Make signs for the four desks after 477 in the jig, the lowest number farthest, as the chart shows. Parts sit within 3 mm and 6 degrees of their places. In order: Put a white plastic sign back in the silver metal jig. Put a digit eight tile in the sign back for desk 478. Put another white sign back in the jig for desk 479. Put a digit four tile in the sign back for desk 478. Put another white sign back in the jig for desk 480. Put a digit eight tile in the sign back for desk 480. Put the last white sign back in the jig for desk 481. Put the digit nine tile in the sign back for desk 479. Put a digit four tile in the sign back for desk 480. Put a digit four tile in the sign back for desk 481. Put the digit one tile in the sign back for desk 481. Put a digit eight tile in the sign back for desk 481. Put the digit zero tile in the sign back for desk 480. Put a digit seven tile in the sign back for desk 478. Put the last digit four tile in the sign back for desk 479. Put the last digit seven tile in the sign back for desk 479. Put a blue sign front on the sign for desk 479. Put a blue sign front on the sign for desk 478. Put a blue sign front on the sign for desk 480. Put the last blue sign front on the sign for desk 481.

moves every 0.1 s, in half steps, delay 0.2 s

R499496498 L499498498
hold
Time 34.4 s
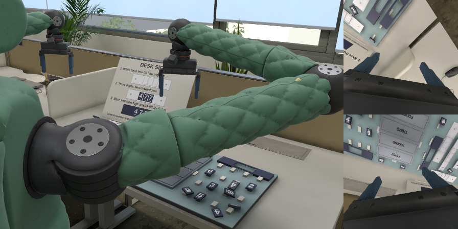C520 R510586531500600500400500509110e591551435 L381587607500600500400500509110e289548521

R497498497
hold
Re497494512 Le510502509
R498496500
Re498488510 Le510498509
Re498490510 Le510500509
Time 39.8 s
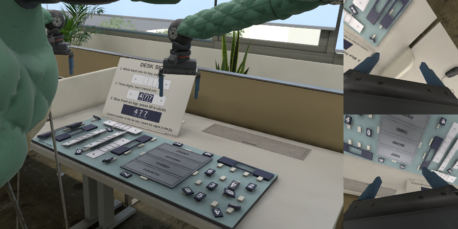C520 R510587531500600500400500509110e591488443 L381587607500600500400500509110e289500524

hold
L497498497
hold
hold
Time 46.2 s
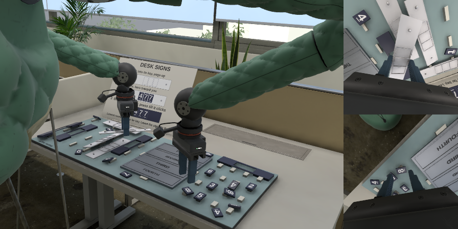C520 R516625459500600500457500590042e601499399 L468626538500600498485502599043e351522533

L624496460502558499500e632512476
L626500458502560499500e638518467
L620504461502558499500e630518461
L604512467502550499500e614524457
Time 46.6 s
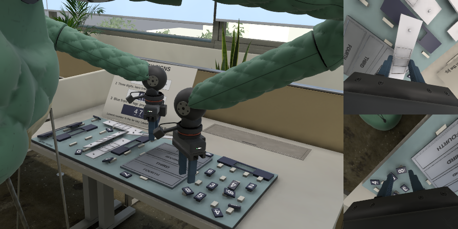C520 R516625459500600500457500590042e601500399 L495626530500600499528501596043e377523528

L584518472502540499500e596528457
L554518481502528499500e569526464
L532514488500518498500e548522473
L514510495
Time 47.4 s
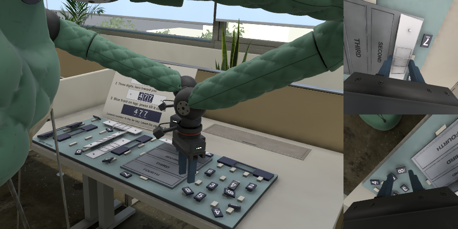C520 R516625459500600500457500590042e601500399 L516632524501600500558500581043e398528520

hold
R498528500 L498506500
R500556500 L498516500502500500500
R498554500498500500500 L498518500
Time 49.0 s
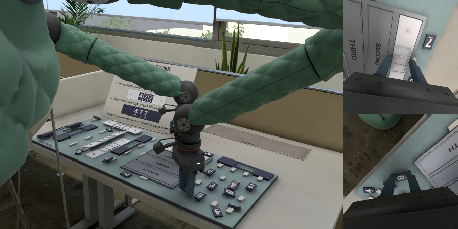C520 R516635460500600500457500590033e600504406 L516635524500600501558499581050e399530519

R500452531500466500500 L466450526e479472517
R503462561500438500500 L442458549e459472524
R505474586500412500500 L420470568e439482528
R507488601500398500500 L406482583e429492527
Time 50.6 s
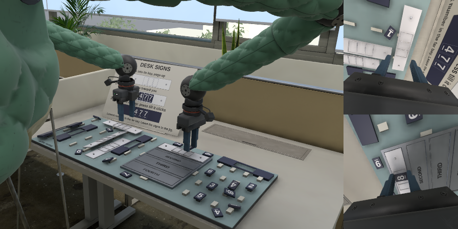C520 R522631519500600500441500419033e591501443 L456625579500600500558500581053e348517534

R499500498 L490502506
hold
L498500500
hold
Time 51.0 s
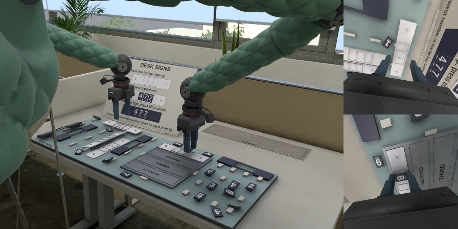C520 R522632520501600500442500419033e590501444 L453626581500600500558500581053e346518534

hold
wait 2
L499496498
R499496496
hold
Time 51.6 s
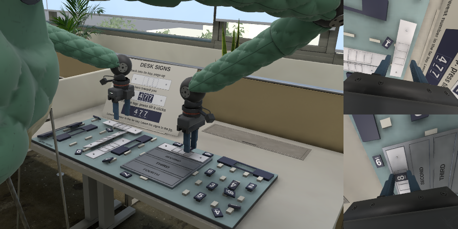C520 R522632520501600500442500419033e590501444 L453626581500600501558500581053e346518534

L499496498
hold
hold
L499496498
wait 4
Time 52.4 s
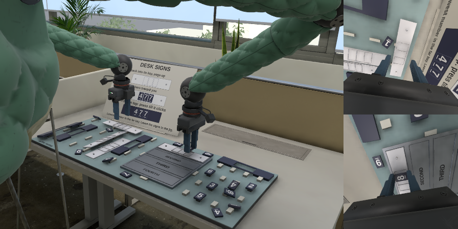C520 R522632519501600500442500419033e590501444 L453626581500600501558500581053e346518534

R498506500500500502500 L497526497498498500500
R498514500501498502500 L497554497e536544489
R498516500 L497556497e535544486
R499512498 L498532500
R499504498 L499516498
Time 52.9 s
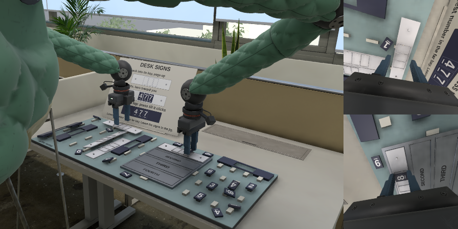C520 R522634519499600500442500418033e590502444 L453634581500600499558501582053e349523532

R499500498
L499500498
R499498498500500500510 L499498498500500500486
R499498498500500500506
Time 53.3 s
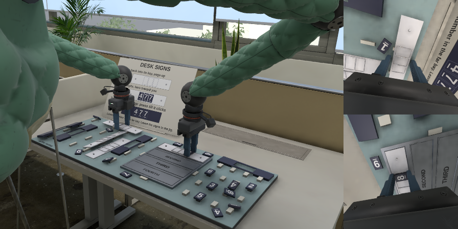C520 R522635520499600501442500418033e590502445 L453637581500600500558500582053e350525532

L498496500
hold
hold
hold
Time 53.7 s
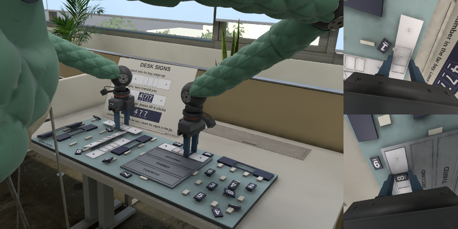C520 R522636519499600500442500418039e590502445 L453637581500600499558501582044e350525532

R499494498 L499494498500500500493
R499482498 L499482498
R499468496500502500488 L499468496502500500504
R501456482500506500500 L508456484
R504452460500510500500 L524452463
R512466422500520500500 L550458432e534486503
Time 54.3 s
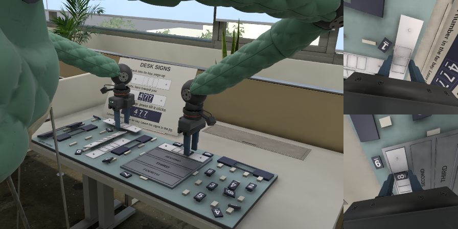C520 R522632519499600500441500419031e591500441 L453633581500600500558500582044e348522533

R517482393500530500500e527494420 L572468405e552494499
R521494379498534500500e526496414 L582484389e564506494
R519496377498534500500e523496409 L582490391498500500500e568514491
R519498377498534500500e519498402 L584498391e573518488
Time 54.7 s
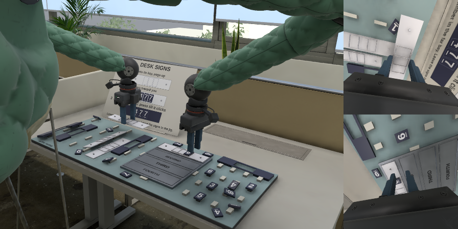C520 R526626499499600501427500432027e597498423 L467626563500600500558500582044e355518533

R518496381500534500500e515496401 L581496393e574516486
R519496379500534500500e512492398 L580498390e577518483
R517498376498534500500 L580498390e580520479
R519498379498534500500 L579500394e585524474
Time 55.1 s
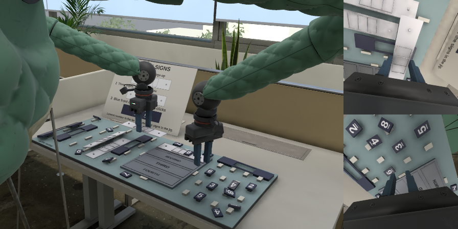C520 R530626477500600501414500449027e601497399 L483626543500600500558500582044e368520531

R518498383500532500500 L579504394e586526471
R516498399500528500500 L570514406e580528469
R511498418498522500500 L554520427
R506500444498516500500e497480470 L535522451e541524477
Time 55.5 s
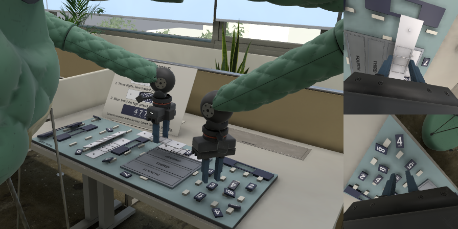C520 R534626452500600500404500471027e601493376 L500627521500600499558501582044e384523527

R503502466500510500500e499482496 L522516471e534522480
R501504482500506500500 L509510488
R501502490 L502504492
R499502498
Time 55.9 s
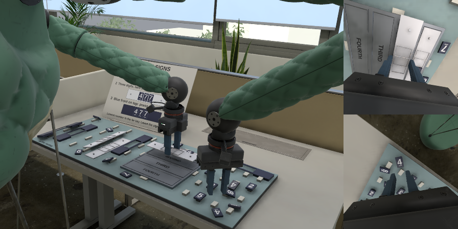C520 R536627442499600500402499481027e600490371 L507631512500600499558501582044e390527523

hold
hold
L498498500
L498498500
hold
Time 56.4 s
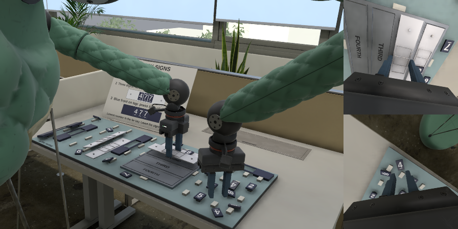C520 R536627441500600500402500482027e600490371 L507632512500600499558501582044e391527523

R496498501
L496496499
hold
hold
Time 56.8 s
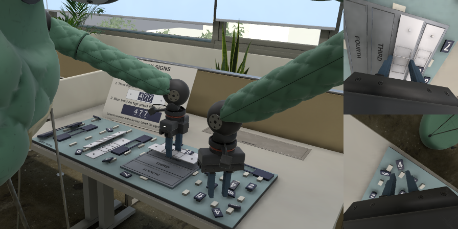C520 R536627442500600500402500482027e600490371 L507632512500600499558501582044e390527523

hold
R497526497 L499508498500502498500
R497552497500500498500 L499518496
R498552500 L499518498
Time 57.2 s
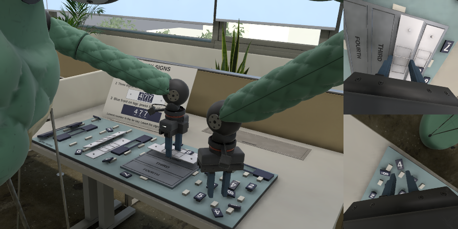C520 R536629442500600500402500482027e601491373 L507633512500600499558500581044e390528523

R498532500 L500510500
R497516497 L498504500
R497506495
hold
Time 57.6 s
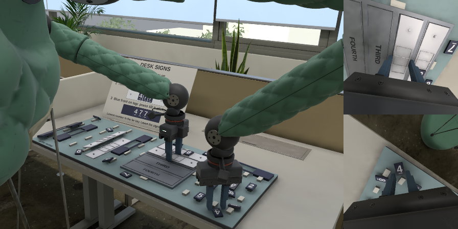C520 R535638442500600500402500482027e601495381 L507636512501600499558500581044e391530522

R499498498500500500490 L497498497500500500510
L499498498500500500506
hold
hold
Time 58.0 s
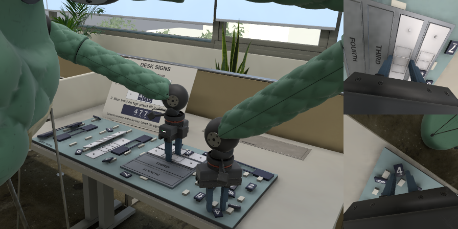C520 R535638441500600500402500482021e601495381 L507636511501600500558500581050e391530522

R498496500 L498496500
R498484500500500500494 L498484500
R498470501500498500500 L494470499500498498503
R492458514500486500500 L480456499500488498500
R482452537500466500500 L456452503500474500500e468476519
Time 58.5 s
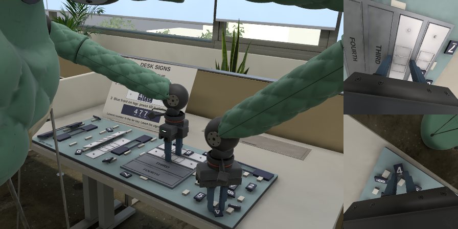C520 R536637442500600500402500482021e601494379 L507635512501600499558500581050e390529523

R470452577500436500500 L417460508500450500500
R459460611500410500500 L386474510500428500500
R456478625500400498500 L371490512500418500500e387508523
R455492627500398498500 L371498512498418501500e384510516
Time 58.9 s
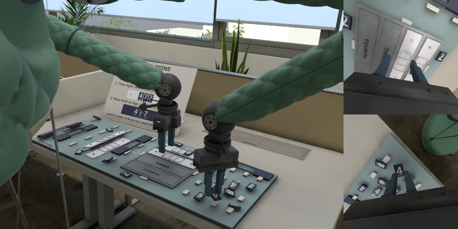C520 R532628454500600500413500450021e602496387 L495626513501600500535499594053e373524529

R457496625500396500500 L371498510498418501500e382514509
R457496625500394500500 L370498508500416502500e378518502
R456496623502398500500 L372496508500418500500e377516495
R456496625502396500500 L374498509500418500500
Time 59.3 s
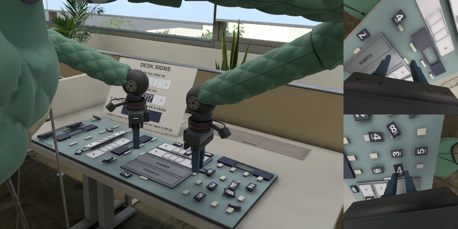C520 R522626484500600499479499402021e599503412 L465626516501600500469500595053e347526532

R458496623500396500500 L390498509500430500500
R458500621500398500500 L412500506500444502500
R462510608502410500500 L439502505500460502500e445510488
R470520583502430500500e457510594 L465506501498476500500e475510492
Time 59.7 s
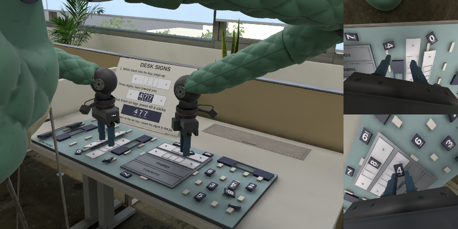C520 R513626510500600499552499415021e592506437 L442626518501600501426500567053e323529528

R481520557502450500500 L484508500500488500500
R490514532502470499500 L497506497
R495510511
R496504501500496500500
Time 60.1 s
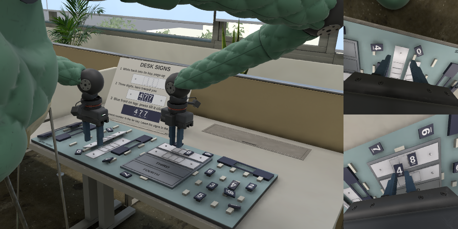C520 R508631524500600500581500441021e586507451 L437628519500600500419500558053e318530527

hold
hold
hold
hold
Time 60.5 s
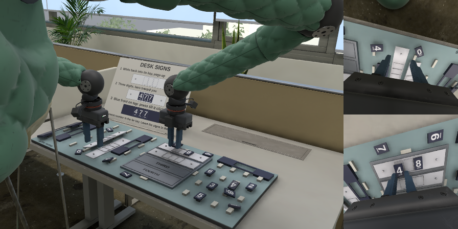C520 R508632525500600500582500442021e586508452 L437628518500600500419500558053e318531527

R499498498
R501498496
hold
hold
hold
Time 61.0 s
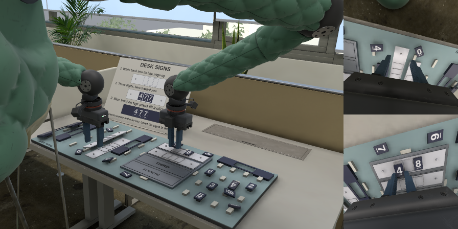C520 R508632524500600500582500442021e586508451 L437628519500600500419500558053e318531527

R498504500 L499526498
R498512500 L499552498
R498516500 L499552498
R496510499 L499532498
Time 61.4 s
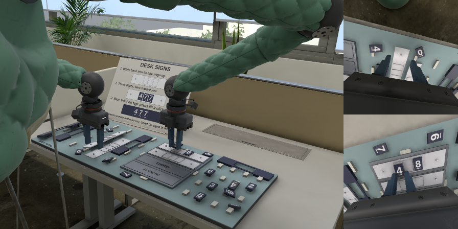C520 R508634525500600500582500442021e585509452 L437635518500600500419500558053e319534526

R497504497 L499518498500500500500e513508499
R499500498 L499506498
L498498500
R498498500500500500510 L496500499500500500486
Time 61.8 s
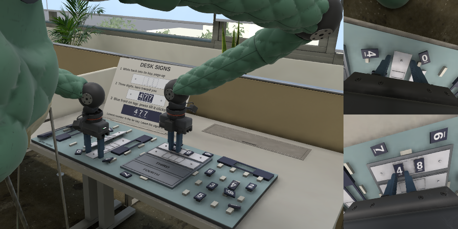C520 R508635525500600500582500442021e585510452 L438639518500600500419500558053e321536526

R496498499500500500506
hold
R499496498
hold
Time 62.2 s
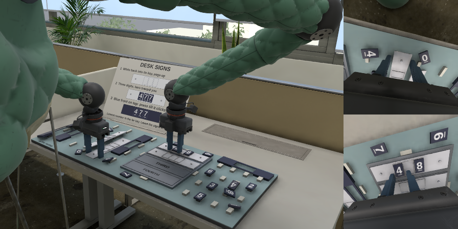C520 R508635525500600500582500442031e585510453 L437639518500600500419500558044e320536526

hold
L498500500500500500493
hold
L498496500500500500504
R498484500 L498486500
R499468496500502500503 L500472498500502500500
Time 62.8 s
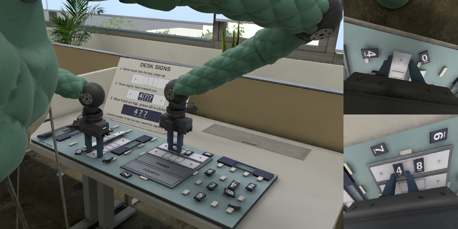C520 R508635525500600500582500442027e585510453 L437639518500600500419500558044e320536526

R506456483500508502500 L514456495500514500500
R520452464497516505500 L532450490500534500500
R540460432496530509500e536478425 L564450483500564500500e574458527
R557474407497542514500e544478394 L589456482500588500500e604456529
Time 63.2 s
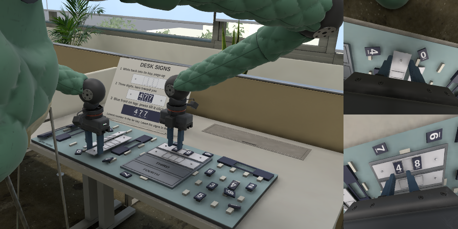C520 R509629523499600499579500439030e589506446 L440633518500600500423500564044e323532528

R567486393496550517500e545482373 L604470479500600500500e618462522
R567494393496550517500e538484369 L605488477500602500500e623476511
R562498394497550518500e530482367 L602500479500602498500e623484503
R560496396500548516500e522476367 L596506481500598498500e615492496
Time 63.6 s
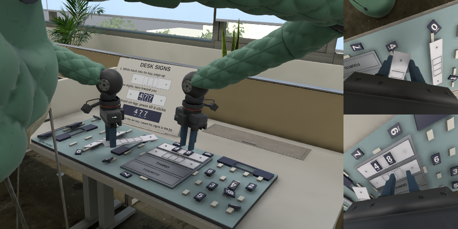C520 R524625501486599499553506415030e598502419 L461626514499600500485500599044e346523532

R562496394502550517500 L585512485500588498500e606500490
R564496395504548517500 L568520486500572498500e586508487
R563498392506548518500 L546520489500550498500
R562498394506548516500 L529516493500530498500
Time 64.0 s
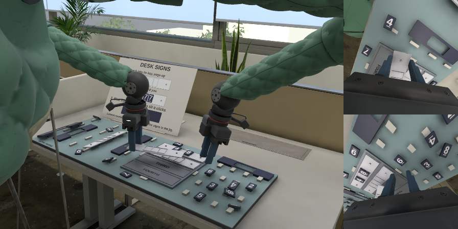C520 R537625479475596507519512403030e602495388 L479629511500600499546501589044e366521531

R554496411505542514500 L511510497
R544498427506534510500 L502506499500504500500
R528498454504524507500
R516498469503514505500
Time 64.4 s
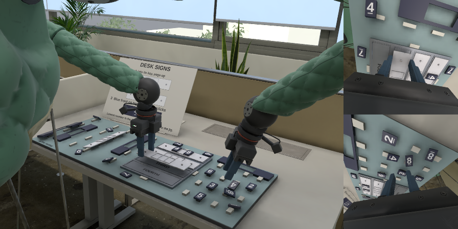C520 R548625462469593518490516402030e599487363 L484632510500600500558500582044e370523530

R505500487
R499502496500502500500 L498498500
R496502499
hold
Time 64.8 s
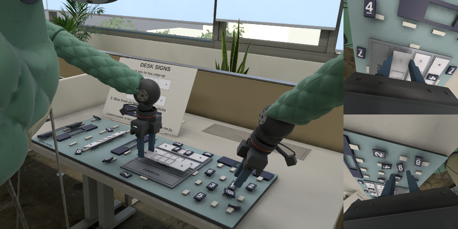C520 R551625457468592523481518403030e598486359 L484632510500600499558501581044e371523530

hold
hold
hold
hold
R496496501 L496496499
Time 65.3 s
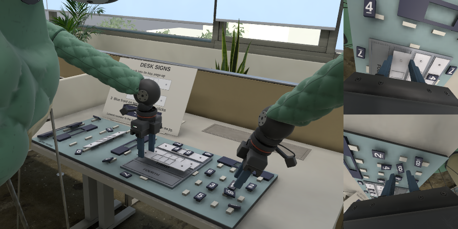C520 R551626457469592523480517404030e598486359 L484632510500600500558500581044e371523530

R494496500
hold
hold
hold
R488528505501500496500 L497506497502500499500
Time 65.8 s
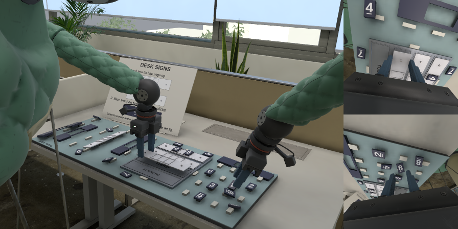C520 R551625457469592523480517403030e598486359 L483632510500600500558501581044e370523530

R481554512501500494500 L497516497
R480552513 L499518498
R487534509 L500512500500502500500
R491516502 L499504498
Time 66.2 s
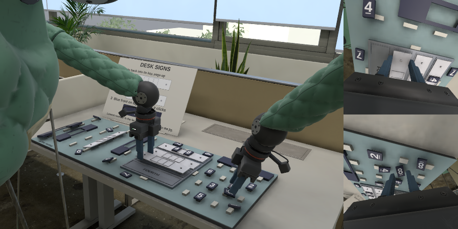C520 R548634459471593523481518404030e600489369 L483635510500600500558500581044e371525529

R495504497
hold
R496498499500500498487 L498498500500500500510
L498498500500500500506
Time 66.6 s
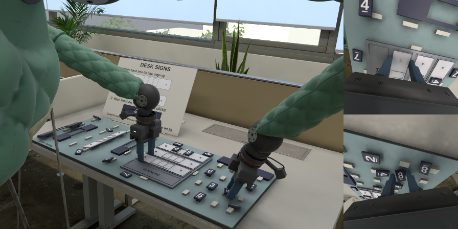C520 R548636459471593524481518404030e600490371 L483636510500600501559500581044e371525529

R496498499500500500500
hold
hold
hold
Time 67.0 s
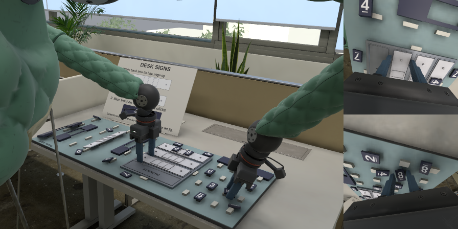C520 R547637460471593524481518404024e600491372 L483636510500600500559500581050e371526529

hold
hold
R499496498500500500494 L498496500
R501484496 L498484500
R501472494 L496470501500502498503
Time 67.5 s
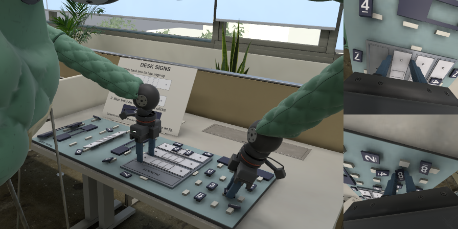C520 R547637460471593524481518404021e600490371 L483636510500600500559500581050e371526529

R489458503499492498500 L485456511500514498500
R468452519495480495500 L467452525500532500500e482458514
R441458545493464488500 L441460551502560500500e460448519
R420472562491452485500 L419476574502584499500e437450519
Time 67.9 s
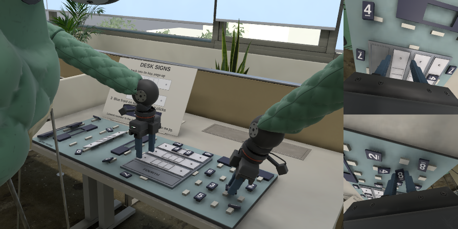C520 R546629461471594520487517402021e600489369 L480629512501600501567499574053e367519532

R412486568492446483500 L411490582500592498500e430460515
R410492568494446482500 L410494584500594500500e429464511
R415498565497448481500e494540645 L412496577500592500500e438476507
R418496563499448481500e487534647 L415494575500592498500e439476505
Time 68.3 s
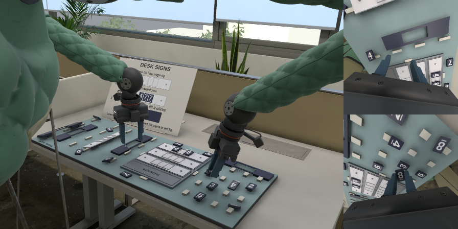C520 R531626473476597507520512403021e602497391 L465626527502600501596498528053e351509535

R418496562501448482500e478532651 L420496568500584498500e448482501
R411498566501446482500 L428496562500574498500e452488500
R413502564503448482500 L444498550500560500500
R423514559504452485500 L460502535500542500500
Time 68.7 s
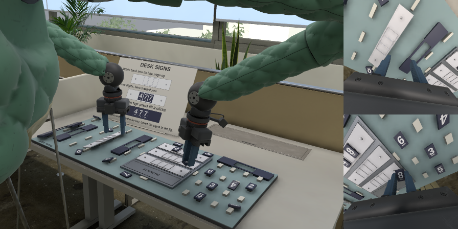C520 R511626489490600499560505420021e598503420 L447626544503600499592497461053e338503536

R443520543505464489500 L479504517500524500500
R464520526504478493500 L491506504
R481512512503488497500
R491508502 L501498496
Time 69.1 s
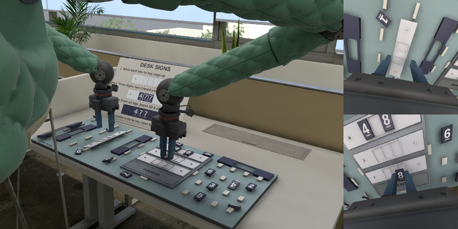C520 R499630498499600499579500439021e590509442 L441627549503600498582496442053e334503536

hold
hold
R498498500 L496498499
hold
